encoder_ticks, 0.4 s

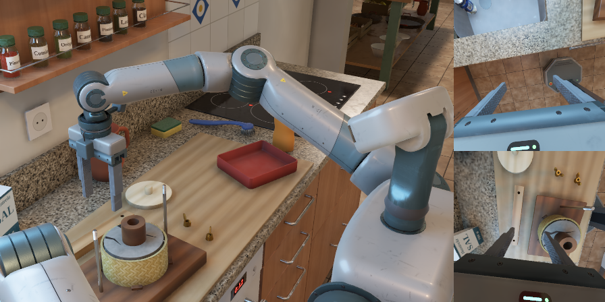R joints 115 8 -111 65 -61 85 -34, 703 -19 1085, 1 0 -100, -100 9 -1, 80. L joints 23 122 -5 126 125 -89 28, 328 475 1152, 0 0 -100, 0 -100 0, 128. Torso joints 668. Base. Camera -48 758 1779, 43 -77 -48, -87 -50 2
3356,2137,783,2788,1356,3018,1666,80,2309,3431,1994,3480,3475,1038,2363,128,668,0,0,2048

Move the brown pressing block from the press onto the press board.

3443,2173,800,3002,1402,2983,1820,80,2307,3431,1996,3478,3476,1037,2362,128,667,0,0,2048
